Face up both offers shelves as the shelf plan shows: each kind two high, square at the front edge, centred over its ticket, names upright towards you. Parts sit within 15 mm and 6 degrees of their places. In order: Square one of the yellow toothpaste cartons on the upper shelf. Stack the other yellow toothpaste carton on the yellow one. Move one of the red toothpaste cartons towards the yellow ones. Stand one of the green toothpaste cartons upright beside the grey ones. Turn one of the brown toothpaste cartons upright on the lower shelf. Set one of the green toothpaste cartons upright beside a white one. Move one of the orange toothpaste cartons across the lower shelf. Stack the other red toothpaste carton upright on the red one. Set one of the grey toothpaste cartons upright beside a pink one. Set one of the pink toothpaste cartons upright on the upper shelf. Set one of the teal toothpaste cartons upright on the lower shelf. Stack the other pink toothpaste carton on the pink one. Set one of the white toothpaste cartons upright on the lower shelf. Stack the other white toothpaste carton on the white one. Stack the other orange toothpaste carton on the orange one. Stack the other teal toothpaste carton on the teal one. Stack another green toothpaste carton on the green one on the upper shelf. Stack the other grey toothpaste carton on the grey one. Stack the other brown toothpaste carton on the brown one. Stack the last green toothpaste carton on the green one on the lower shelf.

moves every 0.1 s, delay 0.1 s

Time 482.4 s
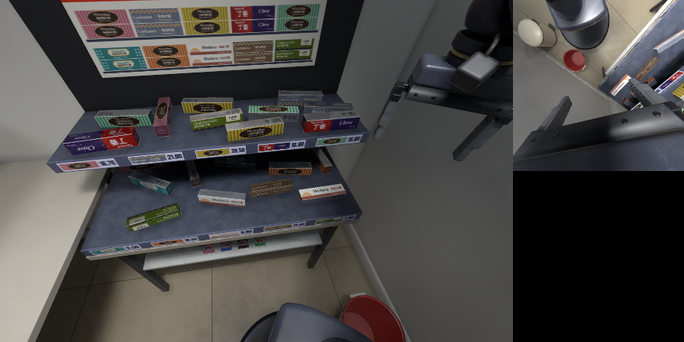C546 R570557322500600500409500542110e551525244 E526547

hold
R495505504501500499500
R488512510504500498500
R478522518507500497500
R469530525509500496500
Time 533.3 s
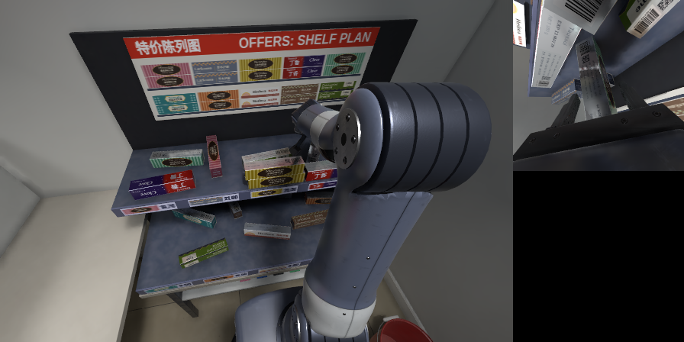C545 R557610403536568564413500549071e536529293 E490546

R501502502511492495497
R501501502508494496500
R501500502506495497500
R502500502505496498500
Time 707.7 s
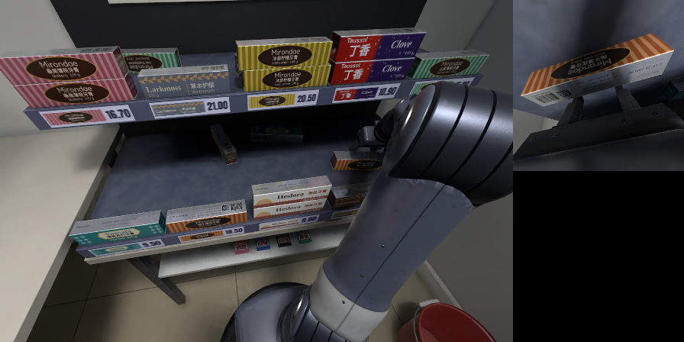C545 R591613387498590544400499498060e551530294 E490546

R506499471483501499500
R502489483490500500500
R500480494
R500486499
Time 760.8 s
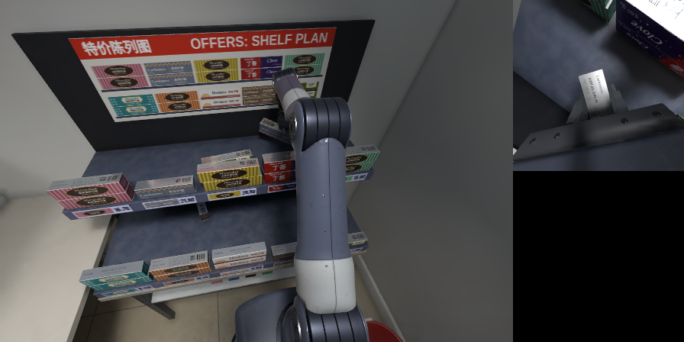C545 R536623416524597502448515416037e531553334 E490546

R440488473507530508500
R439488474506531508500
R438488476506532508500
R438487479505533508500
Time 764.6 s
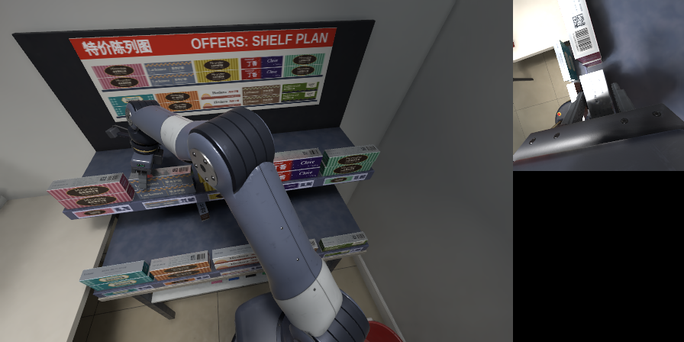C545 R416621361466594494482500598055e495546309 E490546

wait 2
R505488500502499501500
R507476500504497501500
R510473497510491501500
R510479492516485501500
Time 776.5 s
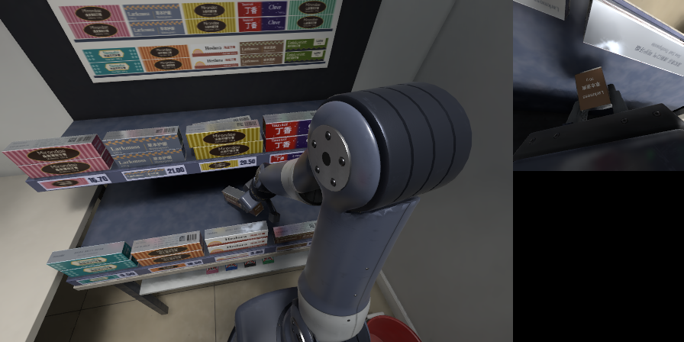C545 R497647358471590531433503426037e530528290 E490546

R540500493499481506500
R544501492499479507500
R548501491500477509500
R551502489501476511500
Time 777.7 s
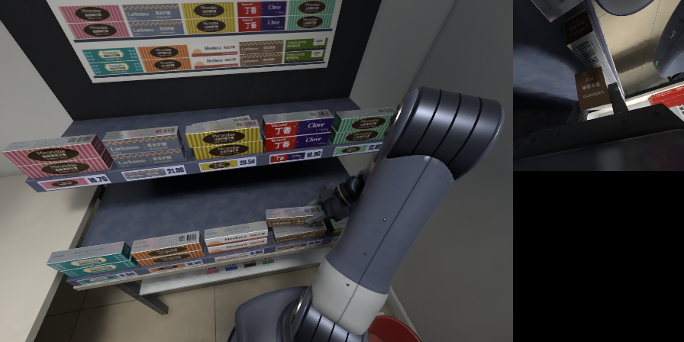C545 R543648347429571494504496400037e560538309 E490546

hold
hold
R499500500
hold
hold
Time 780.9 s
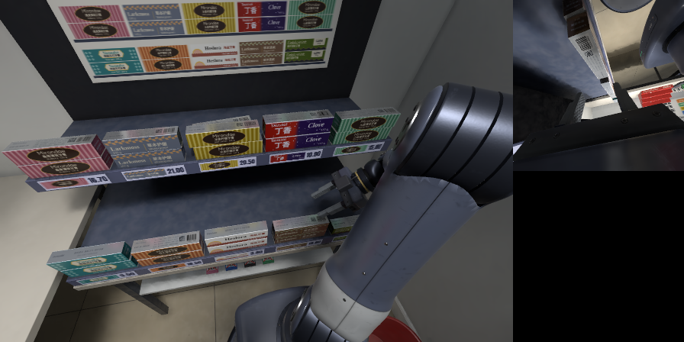C545 R546625343429570496510505401055e551530291 E490546

R468453497514506487500
R465453502515506486500
R464453506514505486500
R465456512511503487500
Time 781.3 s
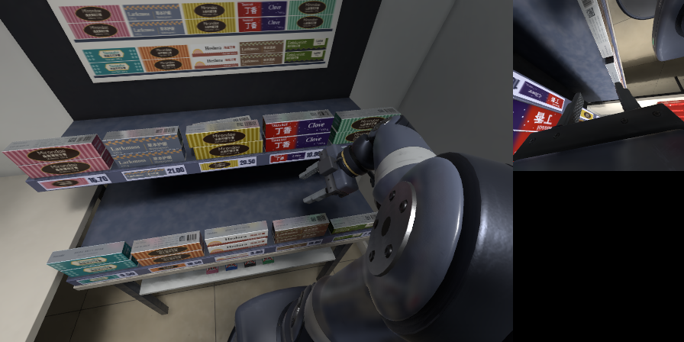C545 R532604342446582517504523403061e532526260 E490546

R465458518507502488500
R466461525501500489500
R465463531497499490500
R465467536493498491500
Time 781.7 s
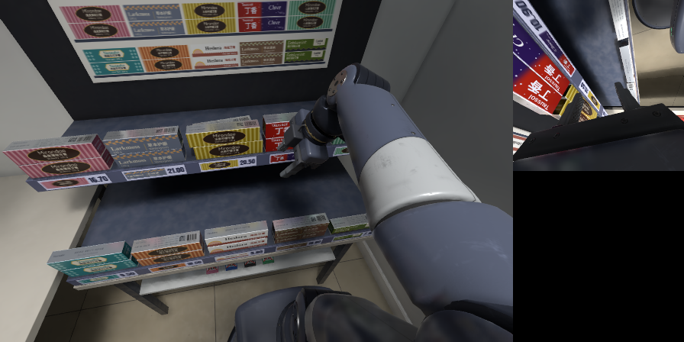C545 R517585348463589527507532405061e536528249 E490546

R467471538490497492500
R469477539489497494500
R470482539490497495500
R471489539491496496500
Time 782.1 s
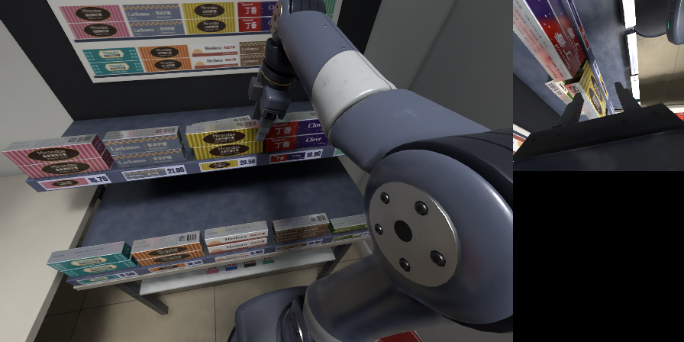C545 R502572364474596514514518403061e535526274 E490546

R471496540491495496500
R470508543493494497500
R469520543495494498500
R473529537496494499500
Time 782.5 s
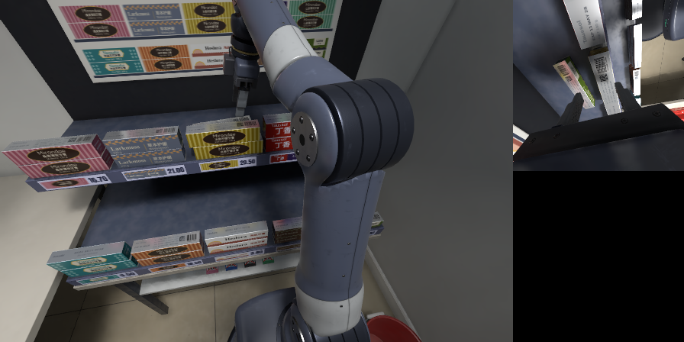C545 R490569379480598502520506402061e525533303 E490546

R477533531497494499500
R484529523499495500500
R489523516500496500500
R494512508
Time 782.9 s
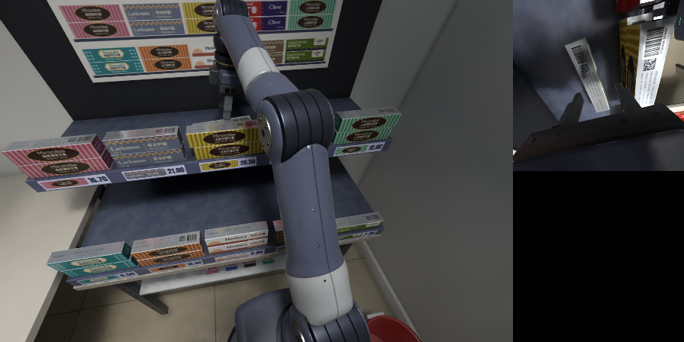C545 R478582395483598494529500404061e517545321 E490546

hold
R501499499
hold
hold
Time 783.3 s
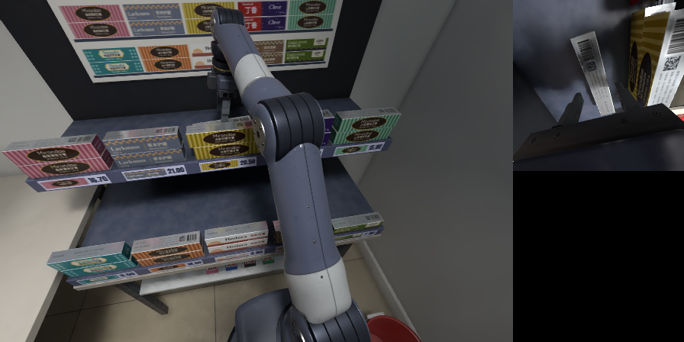C545 R476586397483598494531500405061e516547324 E490546

hold
R502499499
R503498499
hold
hold
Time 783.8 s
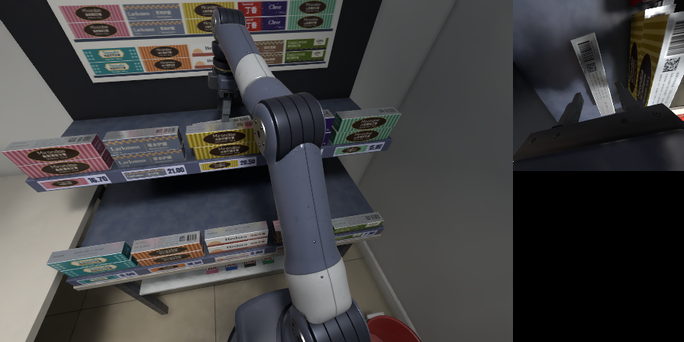C545 R476585397483598494531500405061e516547324 E490546

hold
R500507497500501500500
R500515495500502500500
R500520495500502500500
R499523496
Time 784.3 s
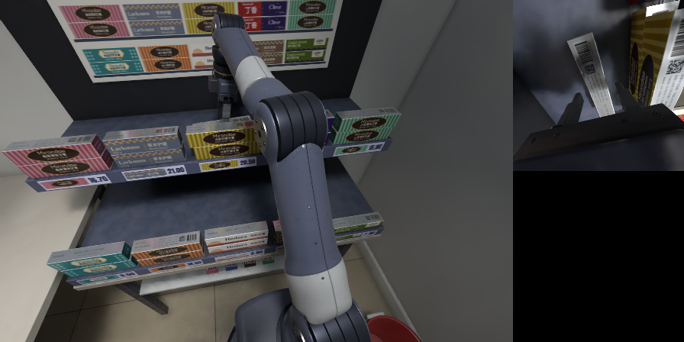C545 R476589396483598494530500405061e516545322 E490546

R499520498500501500500
R499515499
R500507499
hold
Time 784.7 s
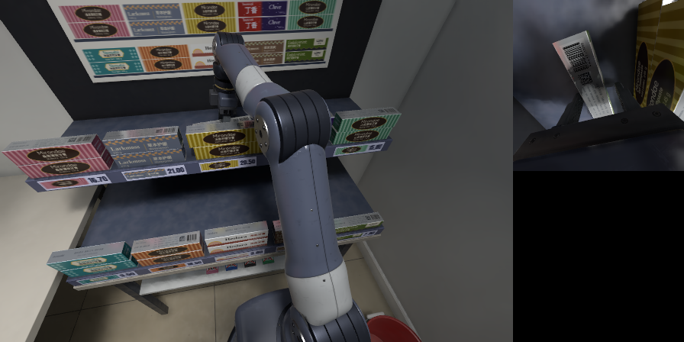C545 R475597396483598495528500404061e516544321 E490546

hold
R501499499500500500460
R501499499500500500460
R501500499500500500460
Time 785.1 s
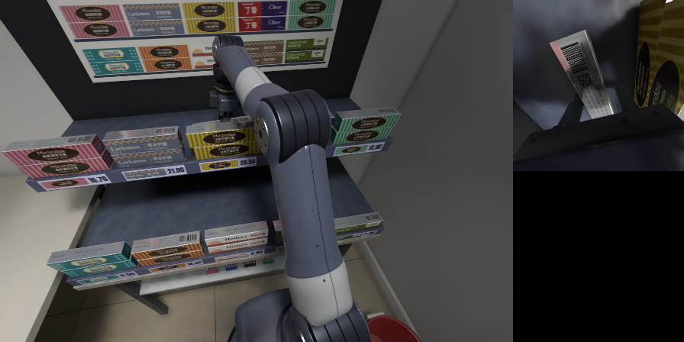C545 R475598396483598495528500404058e516544320 E490546

R501499499500500500460
R501499499500500500460
hold
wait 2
R502487498
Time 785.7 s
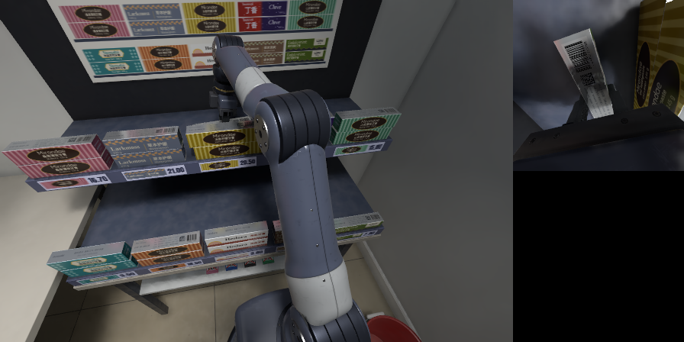C545 R475598396483598495528499404037e516544321 E490546

R503473495501502500500
R504459489502505500500
R506449482501507500500
R510448473500508501500
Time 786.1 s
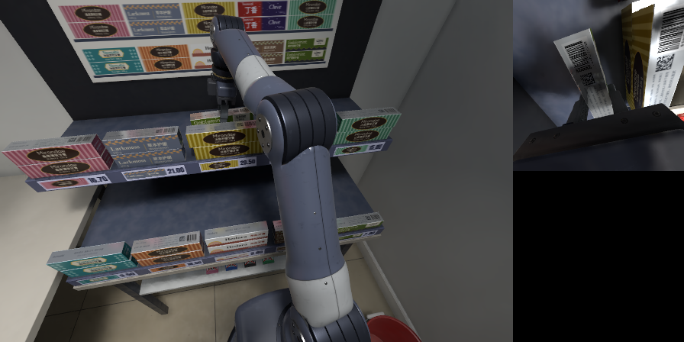C545 R476585392483599497523501403037e517542318 E490546

R515455465499508501500
R521467455497507502500
R527481449494506502500
R532498447491504502500
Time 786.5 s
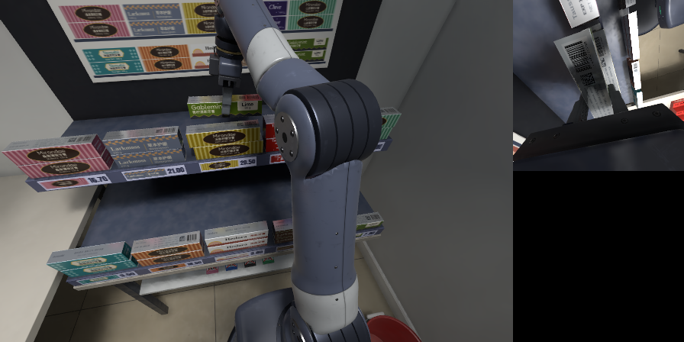C545 R484569376481598496512499401037e523534305 E490546

R536511449489501502500
R540522454488499502500
R542530460487499501500
R544535468488499501500
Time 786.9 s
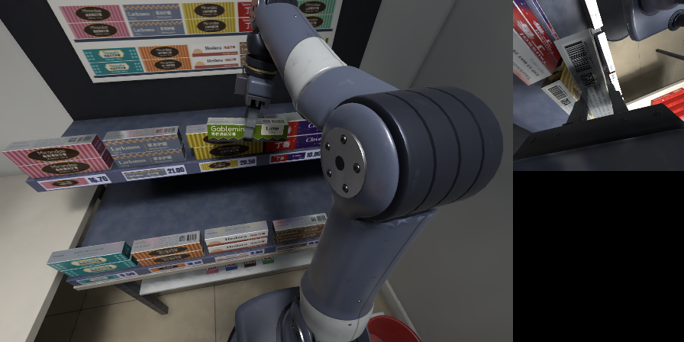C545 R499575355477596481510483402037e532527287 E490546

R545537475490498502500
R547538482492498502500
R550539488494499502500
R551539494497499502500
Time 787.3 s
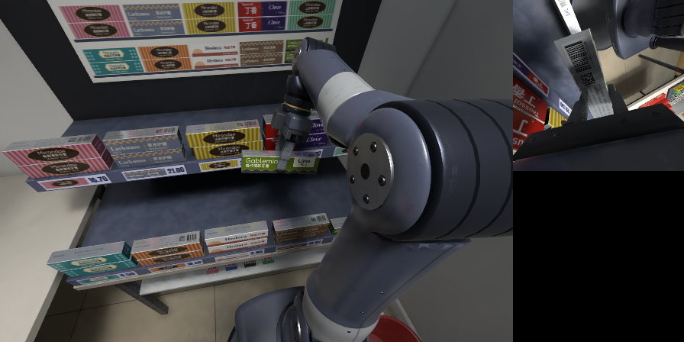C545 R516589346475592469513471405037e536526281 E490546

R552539498500499501500
R552538501503499501500
R553537503505499500500
R554537504507499500500
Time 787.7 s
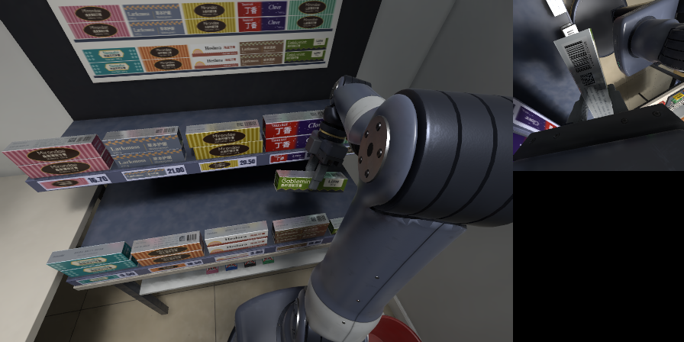C545 R541607345472591469514472405037e539527285 E490546

R553537505508499500500
R553538506509499499500
R552539506509499498500
R551540506510499498500
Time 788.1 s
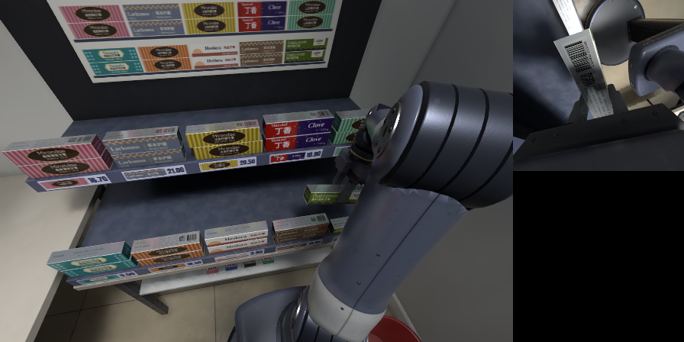C545 R563624348472594480515483403037e546529292 E490546

R550542505510498497500
R545541504508498495500
R538539504507499495500
R528533504506499495500
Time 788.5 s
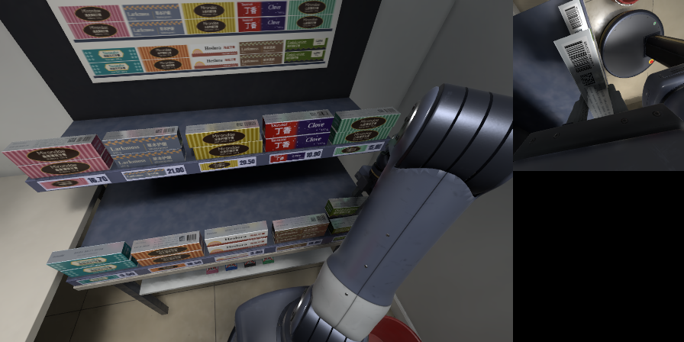C545 R583641350476597491517495402037e557533299 E490546

R519526502504499495500
R510515501502500497500
hold
hold
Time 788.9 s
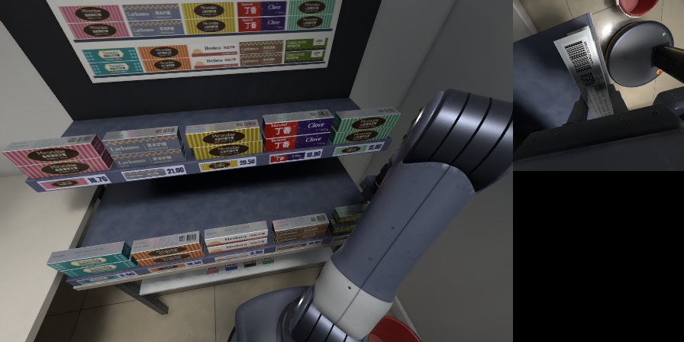C545 R590650351481598496517499401037e563537304 E490546

hold
hold
hold
R499500500
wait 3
R503507500500500499500
R505515500501500499500
R504516500501500499500
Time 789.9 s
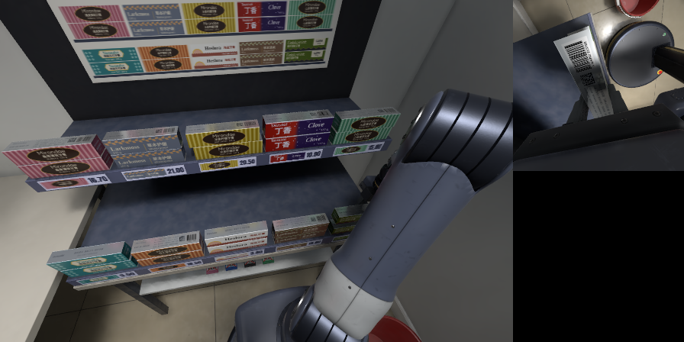C545 R590651351481598496517499401037e563537304 E490546

R502512500
R500507500
R500504500500500500518
hold
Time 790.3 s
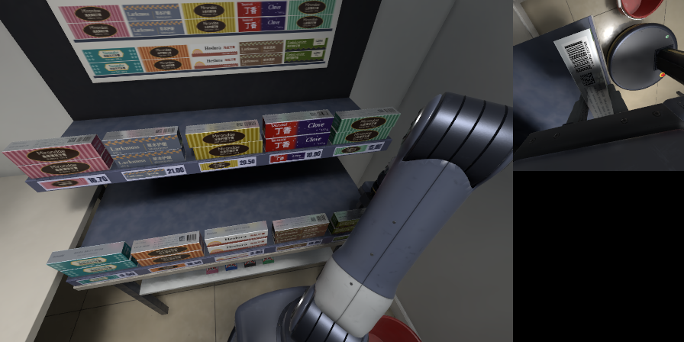C545 R591657351482598497517500401037e566539307 E490546

hold
hold
hold
hold
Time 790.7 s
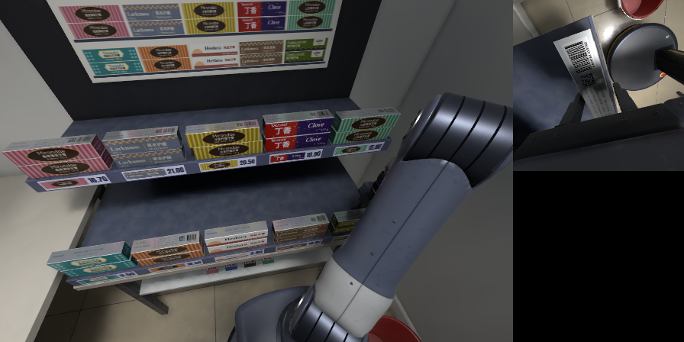C545 R591658351482598497517500401055e566539307 E490546

R501488500
R503475500501503499500
R508465500501510499500
R512461498501518499500
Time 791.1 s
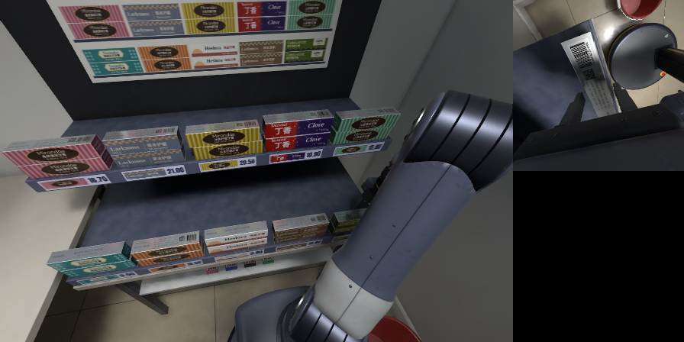C545 R593651351483599498513501401055e564537304 E490546

R518463490501527498500
R524467480501535498540
R528474471500542499540
R530480465500546500540
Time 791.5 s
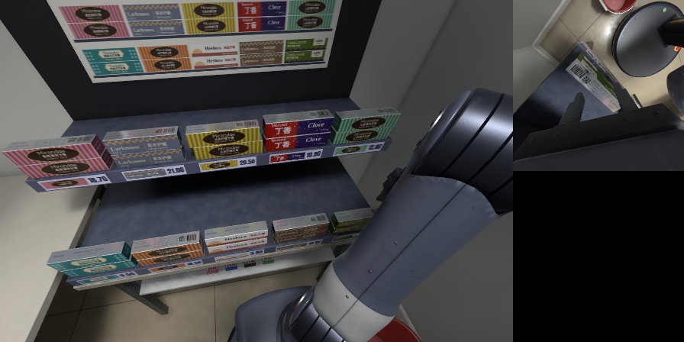C545 R602635346487599507468502405061e560532294 E490546

R532483462500546501540
R531485462501545501535
R527488466501541502500
R523490471501535503500
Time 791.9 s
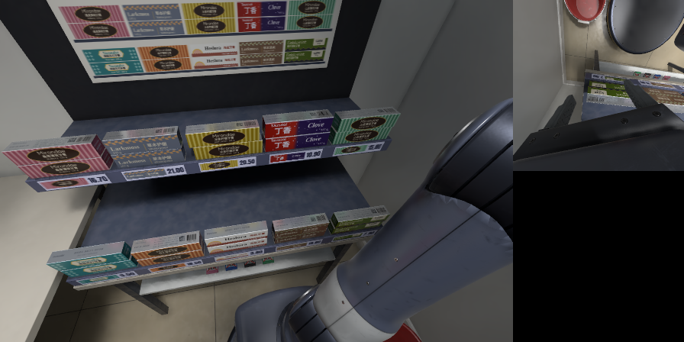C545 R615628330493598516415502448097e557529283 E490546

R519493478501527502500
R513495484501519501500
R507497491501510501500
hold
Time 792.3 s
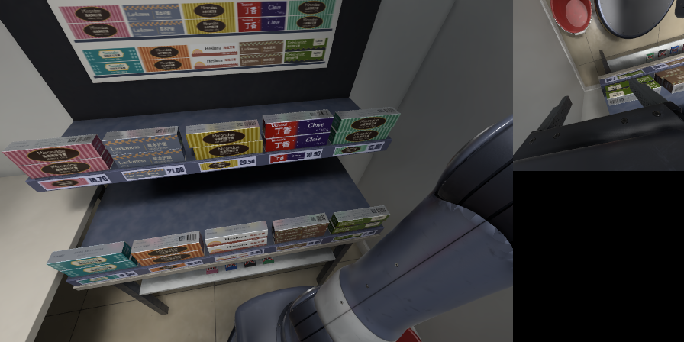C545 R622625321496598520402499482110e557529279 E490546

hold
hold
hold
hold
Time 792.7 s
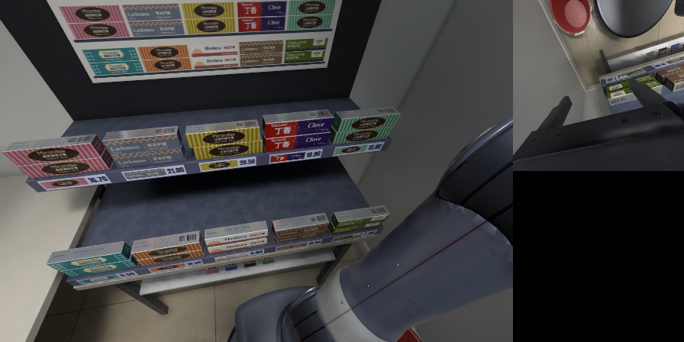C545 R623625321496598520402499483110e557529279 E490546

hold
hold
hold
hold
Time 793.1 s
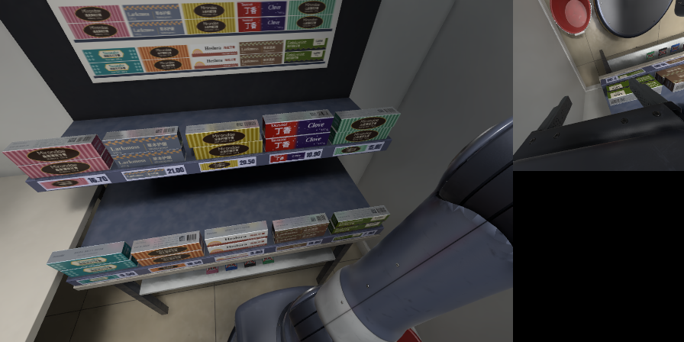C545 R623625321496598520402499482110e557529279 E490546

done
